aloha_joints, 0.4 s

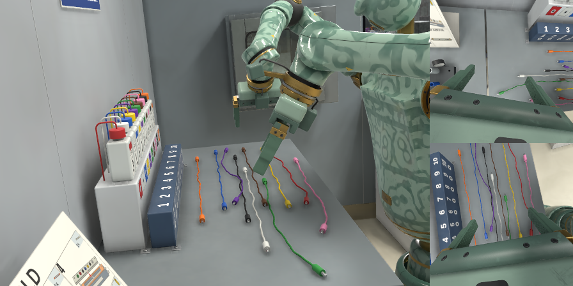R joints 147 12 -123 103 -97 114 -57, 455 -145 224, 0 -50 -87, -100 1 -1, 110. L joints 159 69 -129 119 -106 82 -173, 512 321 259, 48 -13 -87, -26 -97 0, 110. Torso joints 237. Base. Camera 625 1135 504, -3 -97 -25, -99 6 -9
[2.771, 1.213, -2.244, 2.070, -1.847, 1.425, -3.011, 1.00, 2.557, 0.208, -2.155, 1.791, -1.697, 1.994, -0.998, 1.00, 0.237, 0.000, 0.000, 0.000]

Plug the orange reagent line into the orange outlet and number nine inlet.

[2.772, 1.218, -2.246, 2.071, -1.848, 1.427, -3.014, 1.00, 2.557, 0.205, -2.154, 1.791, -1.696, 1.995, -0.997, 1.00, 0.237, 0.018, -0.120, -0.011]
